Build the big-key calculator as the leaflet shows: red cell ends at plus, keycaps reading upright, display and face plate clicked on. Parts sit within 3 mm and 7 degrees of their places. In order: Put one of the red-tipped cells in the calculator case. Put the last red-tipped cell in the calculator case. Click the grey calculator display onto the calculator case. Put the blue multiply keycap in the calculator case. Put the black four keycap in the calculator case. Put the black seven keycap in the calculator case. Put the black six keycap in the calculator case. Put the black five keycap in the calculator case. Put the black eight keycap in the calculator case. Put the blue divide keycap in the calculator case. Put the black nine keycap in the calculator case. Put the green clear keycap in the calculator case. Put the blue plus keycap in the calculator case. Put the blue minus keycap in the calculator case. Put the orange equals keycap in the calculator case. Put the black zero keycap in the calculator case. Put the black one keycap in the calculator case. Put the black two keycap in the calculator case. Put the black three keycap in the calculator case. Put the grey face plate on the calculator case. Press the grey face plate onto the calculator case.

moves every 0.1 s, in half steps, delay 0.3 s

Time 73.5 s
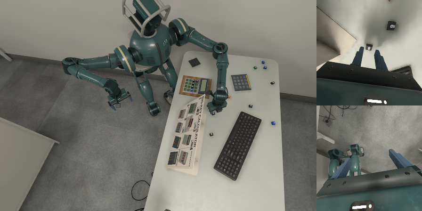C563 R414742376499600500413499451110e350683413 L565779373500600501596500528032e573712445

hold
hold
hold
L500496502
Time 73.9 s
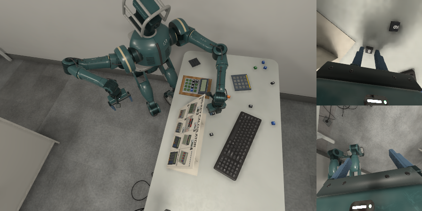C563 R414742376499600500413499451110e350683413 L565783372500600500596500528024e572714445

L499478504500498500500
L498456512500494500500
L492440541500478500500
L482436576500462502500e549456564
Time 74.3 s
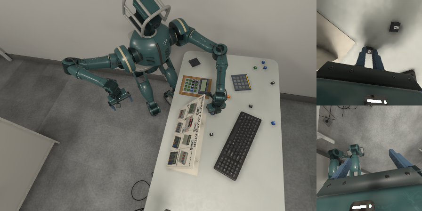C563 R414742376499600500413499451110e350683413 L565781373500600501596500528019e573713446

L476446603500452502500e555454588
L469458619502448502500
L464472628502446500500
L459482629502442500500
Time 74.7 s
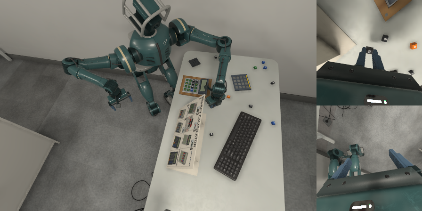C563 R414742376499600500413499451110e350683413 L562769386500600499587500549019e582704458

L454494628502438502500
L450502626502436502500e521494584
L446516615502436500500
L444530599502442500500
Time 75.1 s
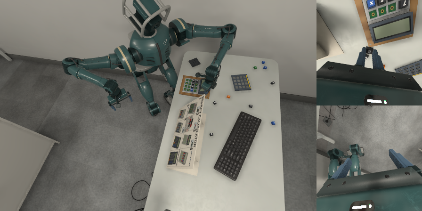C563 R414742376499600500413499451110e350683413 L554765413501600499560500580019e590702478

L453542566504464503500
L468542534502486502500
L484526512
L495510503
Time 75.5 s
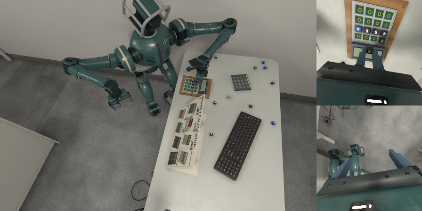C563 R414742376499600500413499451110e350683413 L544770432501600500526500597019e592703488

hold
hold
L500512500
L500524500
L500528500500502500500
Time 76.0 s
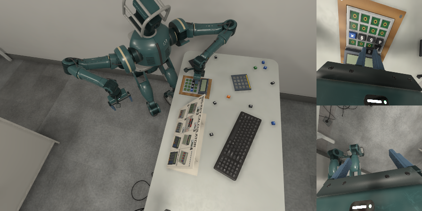C563 R414742376499600500413499451110e350683413 L542773434501600500525500597019e592705487

L500522500
L500516500
L500510500500500500514
L500504500500500500506
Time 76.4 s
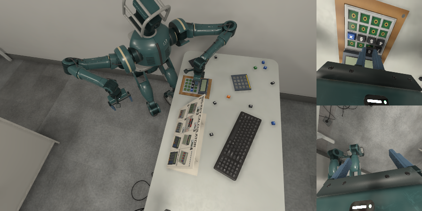C563 R414742376499600500413499451110e350683413 L542778434501600500525500597019e592707486

hold
hold
hold
hold
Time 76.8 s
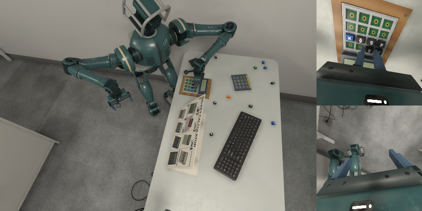C563 R414742376499600500413499451110e350683413 L542780434501600500526500597033e592708486

hold
hold
L500498500
L500484500
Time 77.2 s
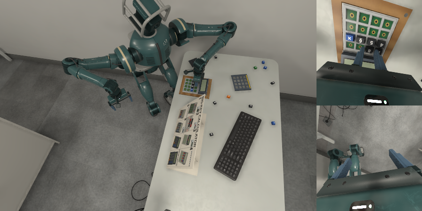C563 R414742376499600500413499451110e350683413 L542780434501600500526500597025e592708486

L506468499500500500507
L535456493e502474529
L570452491
L601458489
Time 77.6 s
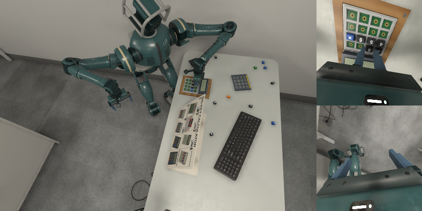C563 R414742376499600500413499451110e350683413 L542776434501600500526500597025e592706487

L619468492500500498500
L628478496499498496500
L630482500499498494500
L631486506499498492500
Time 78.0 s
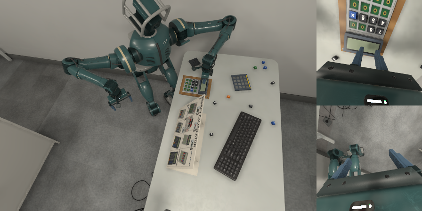C563 R414742376499600500413499451110e350683413 L561768432501600500526500597032e593704499

L630490510498500490500
L629494516498498490500e496498528
L630496522498498490500
L631496527498498490500
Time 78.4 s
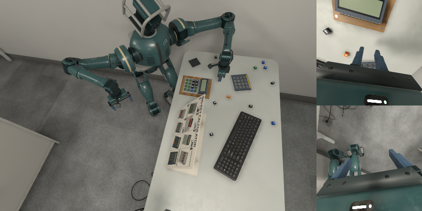C563 R414742376499600500413499451110e350683413 L588764433505600499525500597032e593705508

L629502532498498488500
L626504538498498488500
L625506544498498488500
L622510549498498488500
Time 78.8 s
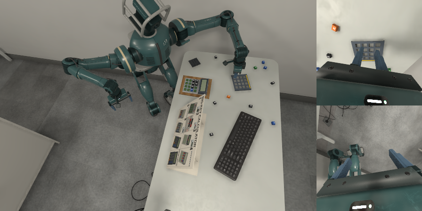C563 R414742376499600500413499451110e350683413 L615764438511599497523500597032e592706513

L619514555498498488500
L614516560498498488500e497504508
L611516566498498486500e499502504
L606520573496496485500e499504506
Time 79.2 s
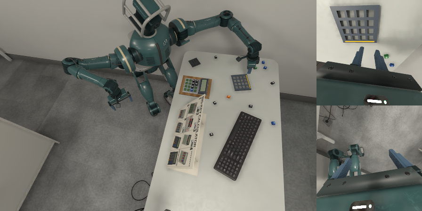C563 R414742376499600500413499451110e350683413 L640766449519598496522500598032e592708515

L599524578496496485500e499506506
L591526581498496486500
L577526577498498486500
L555524563498498488500
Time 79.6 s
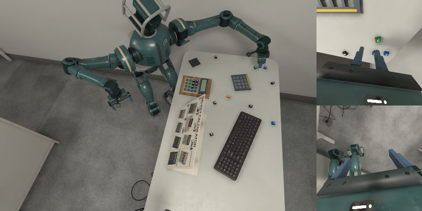C563 R414742376499600500413499451110e350683413 L662770463527596494519501598032e591709516

L535518546500498490500
L519510521
hold
L500500498
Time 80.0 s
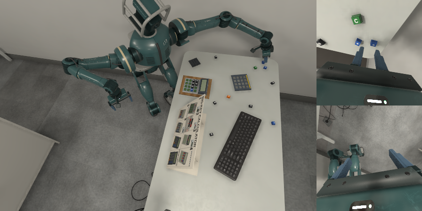C563 R414742376499600500413499451110e350683413 L674775477535594494518500598032e591711517

hold
L500502500
L498516500498502500500
L496528499
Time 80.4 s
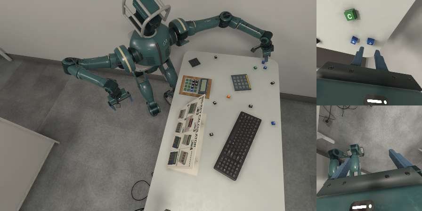C563 R414742376499600500413499451110e350683413 L675775478536593494518500598032e591711517

L496532501500502500500
L498526500
L500520500
L500512500500500500484
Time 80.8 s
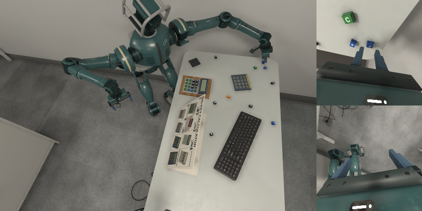C563 R414742376499600500413499451110e350683413 L675780478536593493519500598032e591712517

hold
hold
L500500500
L500496500
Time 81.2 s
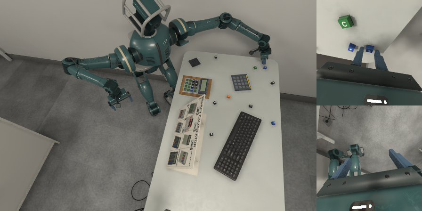C563 R414742376499600500413499451110e350683413 L675783478536593493519500598023e591713516

L500480498
L495460493
L478444470500502500500
L460438445
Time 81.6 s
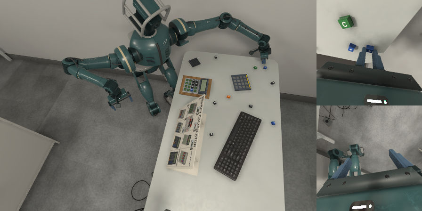C563 R414742376499600500413499451110e350683413 L675781478536593493519500598019e591713517

L439444424500502500500
L424456415500502500500
L414468414500502500500
L408476415500502500500e501490494
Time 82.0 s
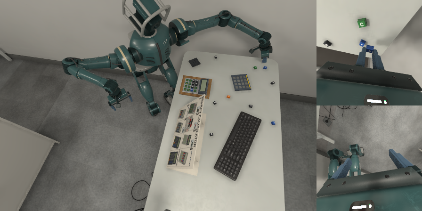C563 R414742376499600500413499451110e350683413 L667769468536593492520500598019e590710520

L402482418500504500500e502490488
L397486423e502488488
L394490429
L391490432500502502500
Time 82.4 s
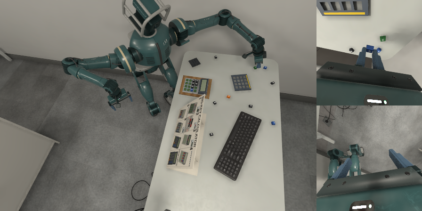C563 R414742376499600500413499451110e350683413 L648763450537593492522500598019e590708519

L390494440
L387496444500502502500
L383496447e507484459
L382498451
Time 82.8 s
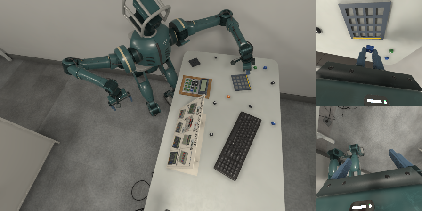C563 R414742376499600500413499451110e350683413 L626761437537593492523500597019e592707514

L381498459
L378502463500502502500
L378504467
L375506472e498484425
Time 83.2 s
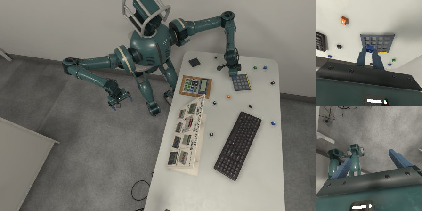C563 R414742376499600500413499451110e350683413 L601760427537592491524500597019e593704505

L374508478e494482420
L375510482e488486411
L374516488e481494404
L378520493
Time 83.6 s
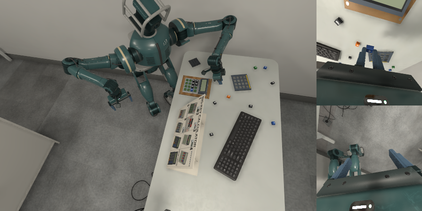C563 R414742376499600500413499451110e350683413 L575761421537592490525500597019e592701490

L385528498
L398536502
L429542503
L461540504
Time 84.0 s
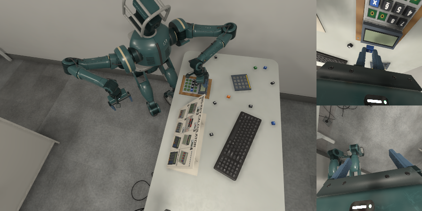C563 R414742376499600500413499451110e350683413 L550765419537592490525500597019e587701469

L484524501
hold
L500500500
hold
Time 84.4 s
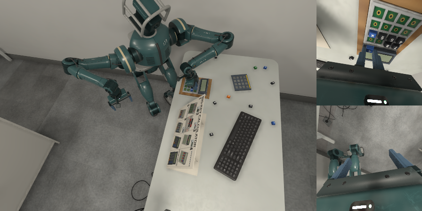C563 R414742376499600500413499451110e350683413 L539773420537592490525500597019e583706460

hold
L500500500502500500500
L500508500e497498495
L500522500e499506496
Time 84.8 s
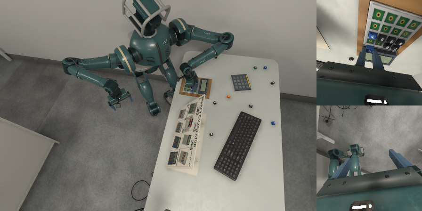C563 R414742376499600500413499451110e350683413 L539773420537592490525500597019e583706460

L500532500e497514493
L498530500500498502500
L500522500
L500516500
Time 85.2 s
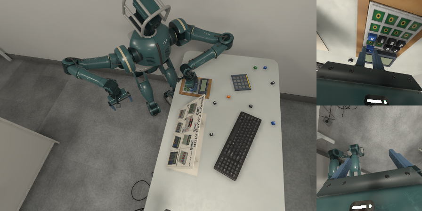C563 R414742376499600500413499451110e350683413 L539777420537593491524500597019e583707459

L500508500500500500506
hold
hold
hold
